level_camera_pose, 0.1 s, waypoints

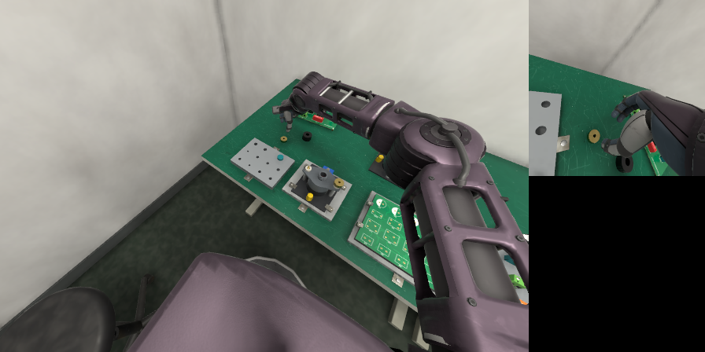R 75 415 480, 0 100 -1, -19 1 98, 37, tips 13 15 104, 20 64 105, 5 64 106, -8 34 55, -18 33 50. Base. Camera 1251, 0 84 54, 100 0 0
R519604370500600499481501598037t500500500i500500500m500500500r500500500l500500500 B500500500

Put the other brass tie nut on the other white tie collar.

R518615370500600500479500598037m500501500l500501499
